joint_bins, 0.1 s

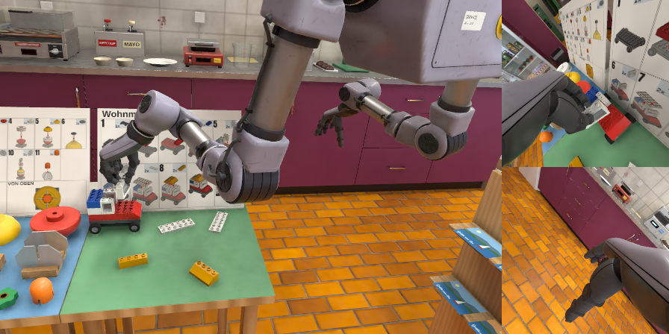R joints 1 9 101 7 -65 2, 491 -317 148, 0 0 -100, 100 0 0, 96, tips 15 -12 123, 26 105 124, 5 106 125, -16 106 122, -40 102 103. L joints 3 9 93 -22 -76 60, 466 412 146, 0 -1 -100, -55 -84 1, 9, tips 15 -34 123, 21 -58 125, 5 -58 125, -12 -43 56, -28 -40 51. Torso joints 563. Base. Camera -393 585 597, 76 -49 -43, -52 -85 7

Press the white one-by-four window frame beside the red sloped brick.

128 128 128 128 128 128 255 128 128 128 128 128 128 128 128 128 128 128 128 128 128 128 131 125 117 120 131 139 0 128 128 128 128 128 128 128 128 128 128 128 128 128 128 128 128 128 128 128
